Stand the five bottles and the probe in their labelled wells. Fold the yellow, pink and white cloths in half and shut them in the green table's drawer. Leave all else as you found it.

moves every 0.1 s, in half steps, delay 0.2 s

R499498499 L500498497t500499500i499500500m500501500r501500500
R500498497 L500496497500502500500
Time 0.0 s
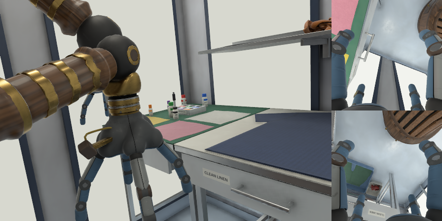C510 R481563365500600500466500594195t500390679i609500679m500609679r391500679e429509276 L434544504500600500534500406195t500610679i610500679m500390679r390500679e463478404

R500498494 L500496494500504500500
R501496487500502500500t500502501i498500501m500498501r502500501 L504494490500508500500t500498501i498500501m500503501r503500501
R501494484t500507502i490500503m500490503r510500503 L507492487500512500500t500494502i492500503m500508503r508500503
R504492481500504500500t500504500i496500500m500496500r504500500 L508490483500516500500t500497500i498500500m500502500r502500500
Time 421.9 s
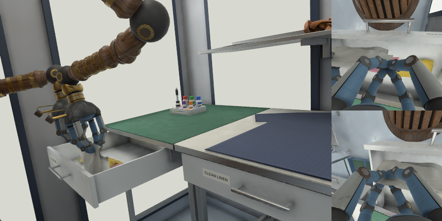C510 R427565460525594476510522597002t500489675i511498674m499511675r486500676e493468423 L397564495515598487402516507003t500513674i511504675m498490674r489500674e289498469

R505520494493502507500 L505520494493500507500
R506520497493502510500t500515490 L506520497492500509500
R508520500493502510500 L506522500492502509500
R510520504490502510500 L506522503490502510500
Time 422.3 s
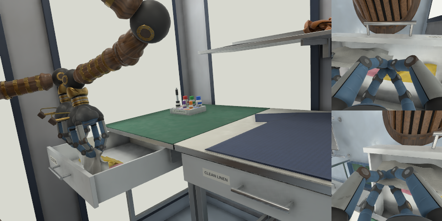C510 R428569458519594471510527596002t500489675i511498674m499511675r486500676e493469420 L398569493509598482401510506003t500513674i511504675m498490674r489500674e294500470

R510522507490504510500 L506520505492502512500
R509522505492504512500 L506520505492502512500
R504522504491502513500r526500482 L504522504489500512500
R502522504489502512500 L500522503489500512500
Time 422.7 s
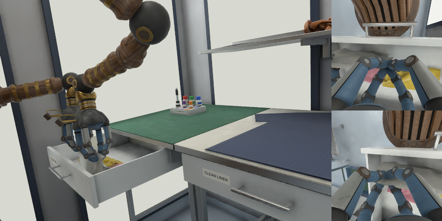C510 R430574459511593464510535593002t500489675i511498674m499511675r486500676e493470419 L400573494501597476400503507003t500513674i511503675m498490674r489500674e302503472

R499522504490504510500e492506506 L497520503490502510500
R500520503493504510500 L496518504493502510500
R500518503493502510500 L497516503493502510500
R500514503 L497512500495500506500
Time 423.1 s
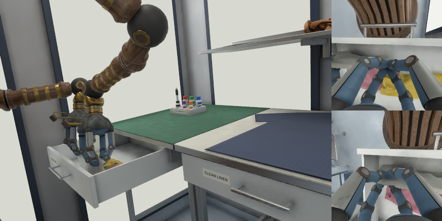C510 R429578460503591458509542590002t500489675i511498674m499511675r486500676e491472419 L399578495493595469400495508003t500512674i511503675m498490674r489500674e310505474

R500508500496500504500 L497506500497500503500
hold
R500500500 L499500499
L499500499500500500500
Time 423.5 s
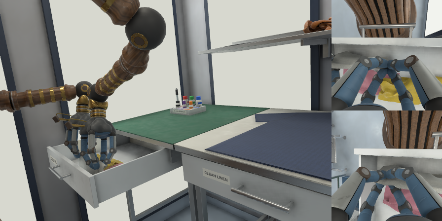C510 R429580460499589454507546589002t500489675i511498674m499511675r486500676e490473420 L399580495489593466401492509003t500512674i511503675m498490674r489500674e312506474

hold
hold
hold
R503502503 L500500500
R504504504 L502502504499500501500
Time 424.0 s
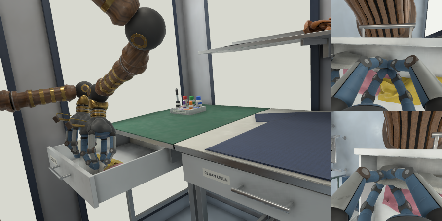C510 R429580460499589454507546589002t500489675i511498674m499511675r486500676e490473420 L399580495489593466401492509003t500512674i511503675m498490674r489500674e313506474

R506506508499502501500 L503504508
R508508512 L506508511499500501500
R509512514499500504500 L506510514497500503500
R509512517499500504500 L506512517
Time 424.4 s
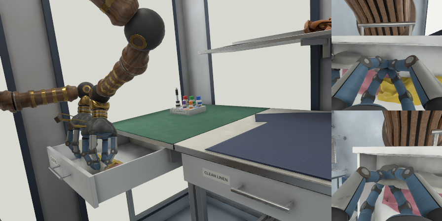C510 R430582461498589454508546588002t500489675i511498674m499511675r486500676e489473421 L400582497488593465401491509003t500512674i511503675m498490674r489500674e315507475

R512514519 L509512517499502504500
R512514517500502503500 L509514517
R512514517500502506500 L509514517500500503500
R512514517503500506500 L509512517500500503500
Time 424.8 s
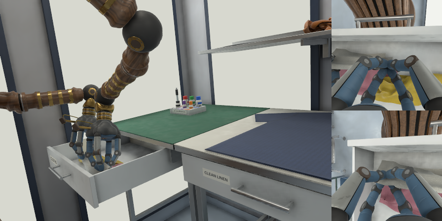C510 R432585465496588453507548588002t500489675i511498674m499511675r486500676e487474423 L402585500485592463401488510003t500512674i511503674m498490674r489500674e321508477

R512514517504500504500 L509512517502500504500
R515512516506502505500 L510512515503502503500
R515512516506502505500 L510512515503502503500
R515514516506502505500 L510512515503500503500
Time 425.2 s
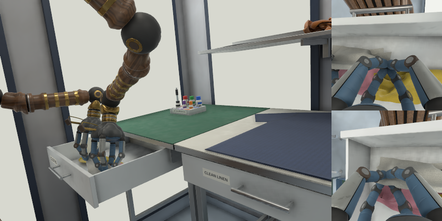C510 R434588469492589454505546589002t500489675i511498674m499511675r486500676e486475423 L404588504483592463402486510003t500512674i511503674m498490674r489500674e327508478

R515514516507502507500 L510512515504500504500t500487492
R515512516507502507500e505498494 L510512515504502504500
R515512516509502508500e507496493 L513512515504502504500
R516512515510502507500 L510512515504500504500
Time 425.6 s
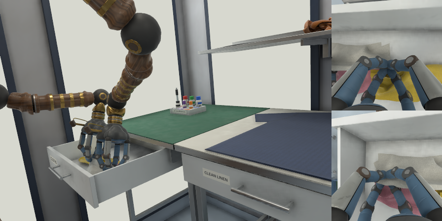C510 R437591473487590458505543590002t500489675i511498674m499511675r486500676e486475422 L407591508480592466402483511003t500512674i511503674m498490674r489500674e332509479

R516510512509502505500 L512508514506500503500
R512508511509502505500 L509508511
R509504508506502505500 L506506505504502501500
R507502507 L503502503
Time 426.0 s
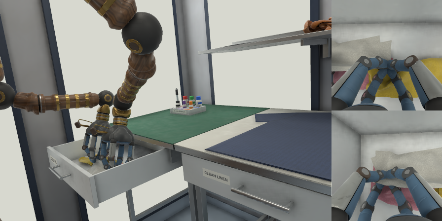C510 R439594475482591464504538593002t500489675i511498674m499511675r486500676e487476419 L409593511478592468403480510003t500512674i511503675m498489674r489499674e337509480

L500500503
R503500500503500500500 L499500501
hold
hold
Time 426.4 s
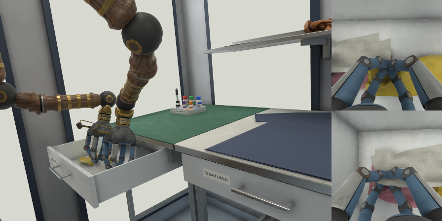C510 R440594476481592465504536593002t500489675i511498674m499511675r486500676e487476418 L410594512477592469403480511003t500512674i511503675m498489674r489499674e338508480

Rt500513491i479502486m501477484r524500484 Lt500489493i478497486m502521486r521501486
R500498500501500499500t500511493i482502489m501480487r521500487 Lt500490494i480497488m502519488r519501488
R500498500504500498500t500507496i488502493m501486491r515500491 L499498499503500497500t500494497i486497492m502513492r513501492
R501496499504500498500t500497501i500502500m501500499r503500499 L499496499506500497500t500503501i500497499m502499499r500500499
R501496499506500497500t500491503i509502504m501509503r494500502 L500496500506500497500t500509504i510497503m502490504r490500504
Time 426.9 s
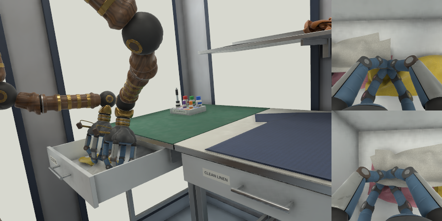C510 R440594477481592466504535594003t500489675i511498675m499511676r486500676e488476418 L410594512478593470403480511004t500513675i511503675m498489675r489500675e337509480

R500496500508500497500t500491503i510502504m501510503r493500503 L500496500504500496500t500510504i511497504m502488504r489501504
R500496500508500497500t500490503i512502504m500512503r490500503 L500496500505500494500t500510503i513498504m501487504r488501504
R500494500507500498500t500496501i505501501m500506501r495500501 L500496500507500495500t500504501i506499501m500494501r494500501
R500496500506500497500t500495500i506500500m500506500r494500500 L500496500506500497500t500504500i505500500m500495500r495500500
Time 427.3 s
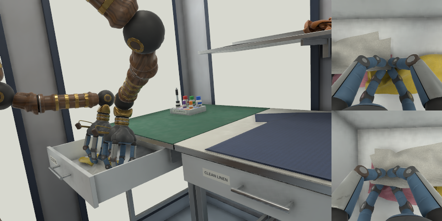C510 R441594477483594471505530595020t500480678i520500678m500519678r480500678e489475415 L410593512480594473402482510023t500522678i520500678m500480678r480500678e334509479

R499496499507500495500t500498500i502500500m500502500r498500500 L501496499504500496500t500502500m500498500
R501496499507500495500t500495500i506500500m500505500r494500500 L501496499505500494500t500504500i505500500m500495500r495500500
R500496500508500497500t500498500i503500500m500502500r497500500 L499496499507500495500i503500500m500497500r497500500
R501496501508502497500t500495500i505500500m500505500r495500500 L501496501507500495500t500504500i504500500m500496500r496500500
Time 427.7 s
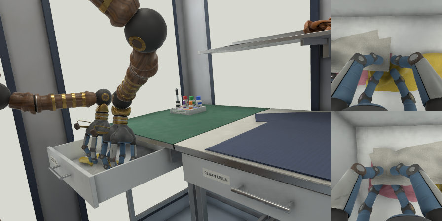C510 R441593477486596475505526597032t500474679i526500679m500526679r475500679e491475412 L411593512483596477402485509034t500527679i526500679m500474679r474500679e331508479

R503496503506500497500t500498500i502500500m500503500r498500500 L506494503507500495500
R509496505506500497500t500497500i503500500m500504500r497500500 L507494507507500495500t500502500i503500500m500497500r497500500
R510496510508500497500 L512496511505500494500
R513494512510500495500 L513496512505500494500
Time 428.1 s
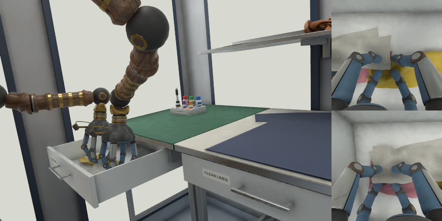C510 R442592478488597480506521598040t500470679i530500679m500530679r470500679e492474410 L412592513487597482401488509042t500531679i530500679m500470679r470500679e329508478

R516494512507500495500 L515494514507500495500
R517492513507500495500e510490501 L515492514507500495500
R516488512507500495500e511488500 L515488511507500495500
R512480511510500495500e512488492 L513482509508500494500
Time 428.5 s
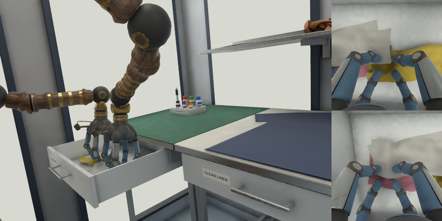C510 R446591481491599486507515599044t500469679i532500679m500532679r469500679e494473409 L415591516490599487401491508044t500531679i532500679m500468679r468500679e330508478

R507474507510500495500 L507474507510500495500
R501468499508500497500 L500466500508500497500
R494462492507500498500 L493462493506500497500
R485460486506500497500 L485462486506500497500
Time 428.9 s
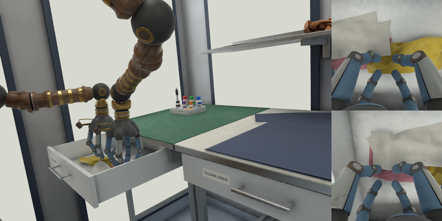C510 R448587483494600493507508599044t500469679i532500679m500532679r469500679e497470406 L418587518494600493400494508044t500531679i532500679m500468679r468500679e328508478

R478462482 L479462481506500497500
R471462478503500497500 L472462477
R469464474 L471464476501500499500
R472468474501500499500 L474468476501500499500
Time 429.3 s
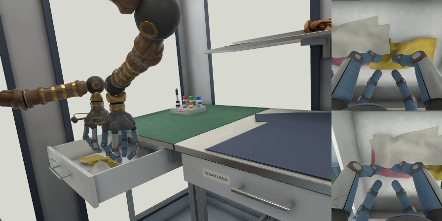C510 R445579480496600496507504600044t500469679i532500679m500532679r469500679e499468401 L414578515496600497400496507044t500531679i532500679m500468679r468500679e320507476

R478472480e507492495 L477474478
R484480485e507494501 L484480485500500500500
R488488489500500500500e503498500 L488488489
L494494495
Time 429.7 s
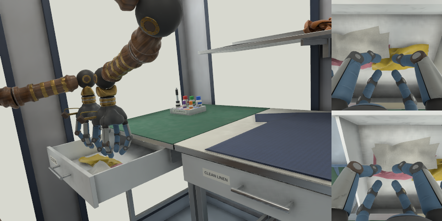C510 R440572476497600498508502600044t500469679i532500679m500532679r469500679e501467399 L409572511497600498400497507044t500531679i532500679m500468679r468500679e313506475

hold
hold
R497498500
hold
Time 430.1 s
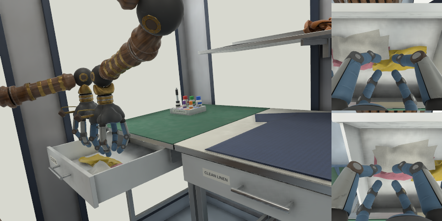C510 R439571475497600498508502600044t500469679i532500679m500532679r469500679e501467399 L408571510497600498400497507044t500531679i532500679m500468679r468500679e313506475

hold
hold
L500500500
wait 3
R501496496501500499500t500499500r499500500 L499498499501502499500t500501500i501500500
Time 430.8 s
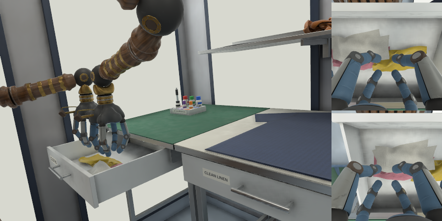C510 R439571475497600498508502600044t500469679i532500679m500532679r469500679e501467399 L408571510497600498400497507044t500531679i532500679m500468679r468500679e313506475

R504492496t500498500i502500500m500501500r498500500 L500498497t500503500i502500500m500498500r498500500
R510488493503500497500 L500500497501506499500i502500500
R512484490503500497500t500498500i503500500m500503500r497500500 L501500496503508497500t500503500i502500500m500497500r497500500
R515480487504500498500t500498500 L501500496503510497500t500503500i504500500m500496500r496500500
R518476487506500497500t500498500i502500500m500503500r498500500 L500498494503512497500i503500500
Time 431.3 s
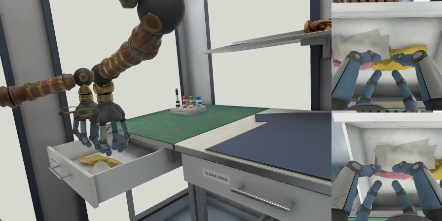C510 R440569474499600499508501600046t500467679i533500679m500533679r467500679e503466397 L409571510498600499401498511048t500534679i534500679m500466679r466500679e312506475

R521476486506500497500t500497500i503500500m500503500r498500500 L500498494504512496500t500504500i505500500m500495500r495500500e489498509
R519476485504500496500r497500500 L500500494504510496500i503500500m500497500r497500500
R519476485504500496500t500497500i503500500m500503500r497500500 L501500496503512497500t500505500i505500500m500495500r495500500
R518476487506500497500r497500500 L501498496503512497500t500503500i503500500m500497500r497500500
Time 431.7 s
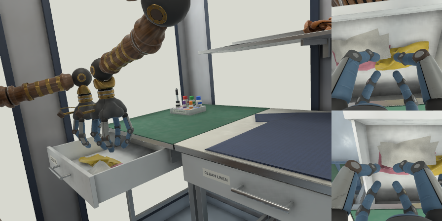C510 R445564471501600503508497600053t500464679i536500679m500536679r464500679e506462391 L409571509500600501402500519057t500538679i538500679m500462679r462500679e309505476

R519476485506500497500t500497500i503500500m500503500r497500500 L503498494504512496500t500505500i505500500m500495500r495500500
R519476485504500496500i503500500 L503500494504512496500t500502500i503500500m500497500r497500500
R519476485504500496500t500497500i503500500m500503500r497500500 L501500496503512497500t500505500i506500500m500495500r494500500
R519476485506500497500i503500500 L501498496503512497500t500502500i503500500m500497500r497500500
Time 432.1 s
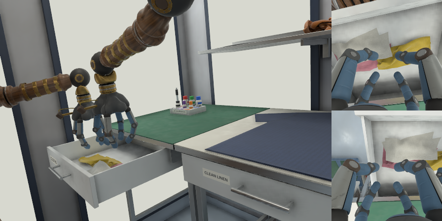C510 R449559468503600507507493599059t500461679i539500679m500539679r461500679e509458385 L410571508503600504404502528067t500543679i543500679m500457679r457500679e307505477

R519476485506500497500t500497500i503500500m500503500r497500500 L501498496504510496500t500506500i506500500m500494500r494500500
R518476487506500497500m500503500 L501500496504510496500t500503500i503500500m500497500r498500500
R519478485504500496500t500497500i503500500m500504500r496500500e513474480 L500502494503512497500t500506500i506500500m500494500r494500500
R519480485504500496500r497500500 L501504493503514497500t500502500i503500500m500497500r497500500
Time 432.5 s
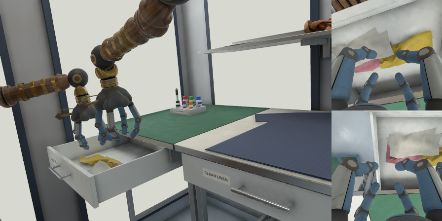C510 R454554465506599511507488599065t500457679i543500679m500542679r458500679e512453379 L411571507506600506407503536077t500548679i548500679m500452679r452500679e305504477

R519482485504500496500t500496500i504500500m500504500r495500500 L501508493504514498500t500505500i506500500m500494500r494500500
R518486487506500497500m500502500r498500500 L503510491504514498500t500502500i502500500m500498500r497500500
R516486485506500497500t500495500i505500500m500505500r495500500 L503512491504514498500t500506500i506500500m500494500r494500500
R518486484504500496500t500498500i503500500m500502500r498500500 L503512491504514498500t500502500i502500500m500498500r498500500
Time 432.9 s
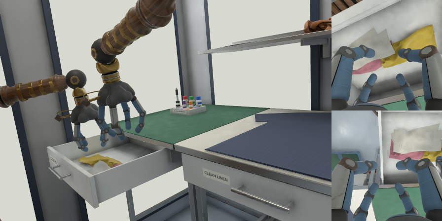C510 R458550462509599515507485599073t500454679i546500679m500547679r453500679e513449373 L412572506508599508411504546087t500553679i554500679m500446679r447500679e304504478

R518488484504500496500t500495500i506500500m500506500r494500500 L504512493506514497500t500506500i506500500m500494500r494500500
R516488485504500496500t500498500i503500500m500502500r498500500 L504512493504514498500t500502500i502500500m500498500r498500500
R516486485504500496500t500494500i506500500m500506500r494500500 L503514491504516498500t500506500i506500500m500494500r494500500
R519486485504500496500t500498500i502500500m500502500r498500500 L503514491504516498500t500502500i503500500m500497500r498500500
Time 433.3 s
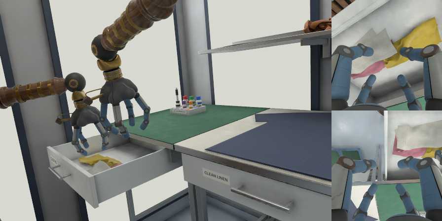C510 R463547459511598518506481598083t500449679i551500679m500551679r449500679e514445367 L413575504510599510417503555097t500559679i558500679m500442679r442500679e303503479

R518488487506500497500t500494500i506500500m500506500r494500500 L501512493504514498500t500506500i507500500m500493500r494500500
R516488485506500497500t500498500i502500500m500502500r498500500 L501512493504514498500t500502500i502500500m500497500r497500500
R518488484504500496500t500494500i506500500m500506500r494500500 L503512491504514498500t500506500i506500500m500494500r493500500
R518486484504502496500t500498500i502500500m500502500r498500500 L503514491503514497500t500502500i502500500m500498500r497500500
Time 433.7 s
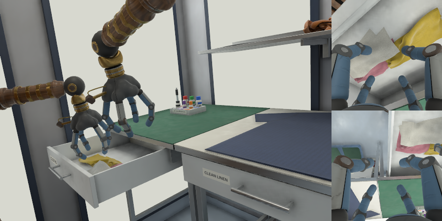C510 R467545456514597522506477597093t500443679i556500679m500556679r444500679e515442360 L414578503512599512424501565108t500564679i564500679m500436679r437500679e302503481

R517488488506500497500t500494500i506500500m500506500r494500500 L501516493503514497500t500506500i507500500m500494500r494500500
R514490488504500496500t500498500i502500500m500503500r497500500 L501518493504514498500t500502500i503500500m500498500r498500500
R512490490503500497500t500496500i505500500m500505500r495500500 L501522496503510500500t500505500i505500500m500495500r495500500
R507492493503500497500 L500528497501506499500
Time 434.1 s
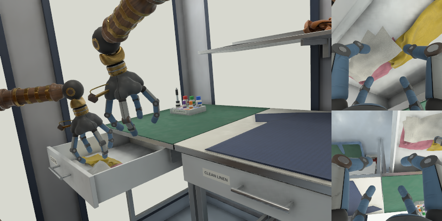C510 R472542453517595525505473596102t500438679i561500679m500561679r439500679e514438354 L415582501515598513431501573117t500569679i568500679m500432679r432500679e301503482

R503496497e503492497 L500532497501504499500
L499534499
L497530500
L497526500
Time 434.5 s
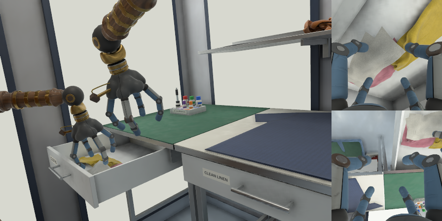C510 R473541452518595527505472596108t500436679i564500679m500564679r436500679e515437353 L415588500515598514435500576124t500572679i572500679m500428679r428500679e302503482

R499498499 L499518499
L497512500
L497506500
L499506499
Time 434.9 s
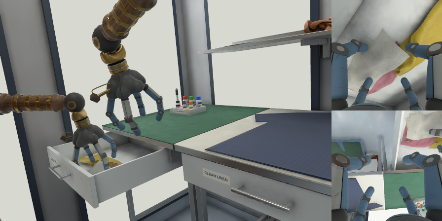C510 R473541452518595527505472596108t500436679i564500679m500564679r436500679e515437353 L415593500516598514435500576124t500572679i572500679m500428679r428500679e303503482

hold
L499502501
L499502501
hold
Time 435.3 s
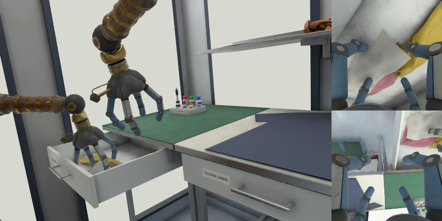C510 R473541451518595527505472596108t500436679i564500679m500564679r436500679e515437353 L415594500516598514435500576124t500572679i571500679m500428679r428500679e303503482

hold
Li501500500
hold
R497498503
hold
Li502500501
hold
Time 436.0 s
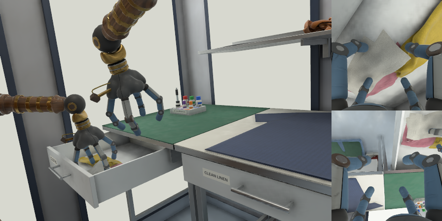C510 R473541452518595527505472596108t500436679i564500679m500564679r436500679e515437353 L415595500515598513435500576124t500572679i572500678m500428679r428500679e303503482

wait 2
L496502502
L494502503
L495502506
L493502507
L492502509i502502501
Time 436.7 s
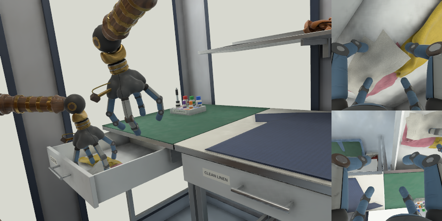C510 R473541452518595527505472596108t500436679i564500679m500564679r436500679e515437353 L415595501515598513435500576124t500572679i572499679m500428679r428500679e303503482

L492502509
L492502509i502502500
L489502509
L489502509i502502500
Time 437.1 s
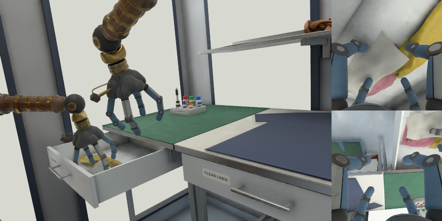C510 R473541452518595527505472596108t500436679i564500679m500564679r436500679e515437353 L414594502515598513435500576124t500572679i572499679m500428679r428500679e302503482

L492502509i502502500
L492502509
L492502509
L490502507
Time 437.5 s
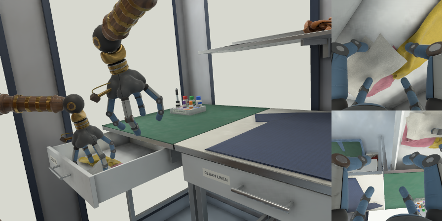C510 R473541452518595527505472596108t500436679i564500679m500564679r436500679e515437353 L413595504515598513435500576124t500572679i572500679m500428679r428500679e301503482

L490502507
L492502509
L492500509
L492500509
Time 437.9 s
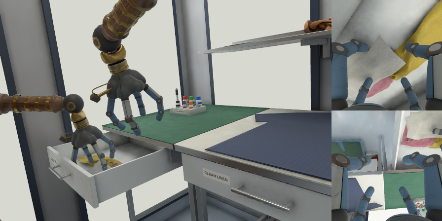C510 R473541452518595527505472596108t500436679i564500679m500564679r436500679e515437353 L412595505515598513435500576124t500572679i572500679m500428679r428500679e300502482

L493502507
L493502507i502501501
hold
L494502503
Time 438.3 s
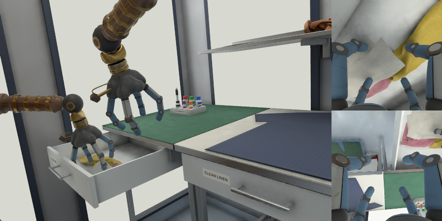C510 R473541452518595527505472596108t500436679i564500679m500564679r436500679e515437353 L411595507515598513435500576124t500572679i572500679m500428679r428500679e299502482

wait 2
L496502504i502501500
hold
L496502504
L495502506
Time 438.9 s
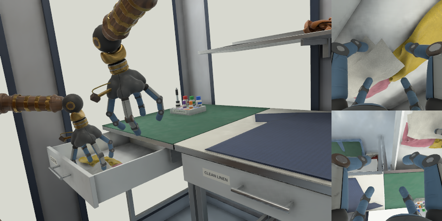C510 R474541452518595527505472596108t500436679i564500679m500564679r436500679e515437353 L410594507515598513435500576124t500572679i573500679m500428679r428500679e299502482

L495502509i501501501
L495502509
L496502507i500502501
L496502507
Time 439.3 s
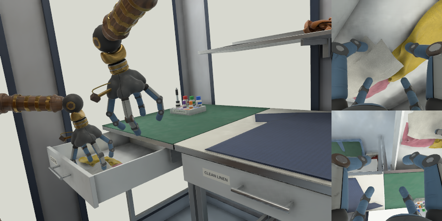C510 R474541452518595527505472596108t500436679i564500679m500564679r436500679e515437353 L410594508515598513435500576124t500572679i573500679m500428679r428500679e299502482

L495502509i500502500
L495502509i500501500
L496502507
L496502507
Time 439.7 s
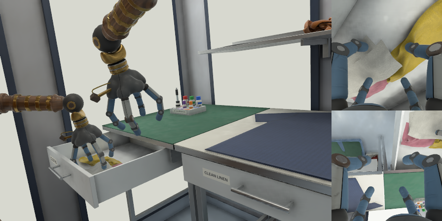C510 R473541452518595527505472596108t500436679i564500679m500564679r436500679e515437353 L410594509515598513435500576124t500572679i572501679m500428679r428500679e299502482

hold
L496502504
hold
hold
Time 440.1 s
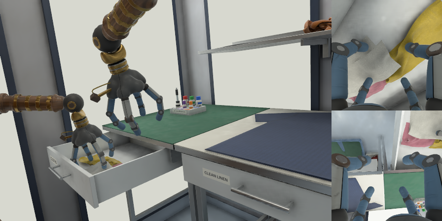C510 R473541452518595527505472596108t500436679i564500679m500564679r436500679e515437353 L410594510515598513435500576124t500572679i572500679m500428679r428500679e299502482

Li501500500
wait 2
L496498502
L496494502i499500500m500501500r501500500e496500507
L496488502t500496500i494500500m500506500r506500500
L493484502t500498500i498500500m500502500r502500500
L492480503t500496500i495500500m500505500r505500500
